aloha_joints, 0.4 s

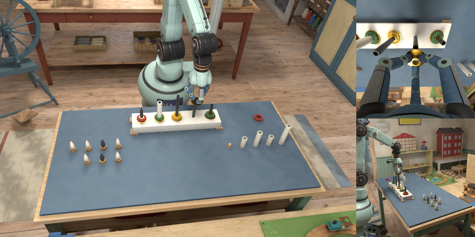R joints -11 -9 120 -2 58 -47, 324 64 179, 0 0 -100, 51 86 1, 16, tips 0 -16 145, 14 8 145, -14 8 145. Torso joints 162. Base. Camera 1191 -202 913, -71 16 -69, 16 99 6
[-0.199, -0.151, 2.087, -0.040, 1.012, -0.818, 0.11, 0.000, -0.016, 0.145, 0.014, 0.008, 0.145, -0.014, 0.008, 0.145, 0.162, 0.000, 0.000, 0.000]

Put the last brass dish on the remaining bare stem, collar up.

[-0.214, -0.193, 2.154, -0.044, 0.987, -0.801, 0.01, 0.000, -0.007, 0.141, 0.002, 0.002, 0.139, -0.002, 0.001, 0.139, 0.162, 0.000, 0.000, 0.000]
